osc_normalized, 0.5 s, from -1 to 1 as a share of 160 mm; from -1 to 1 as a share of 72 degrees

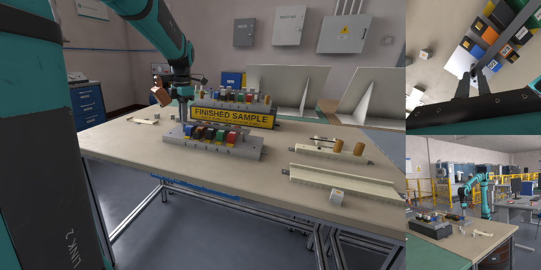R 625 140 889, 1 0 -100, -63 -78 0, 17. Base. Camera 24 -192 1107, 85 35 -39, 38 -92 1

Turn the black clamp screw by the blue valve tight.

[0.005, 0.000, 0.000, 0.000, 0.000, 0.428, 0.68, 0.000, 0.000, 0.000]
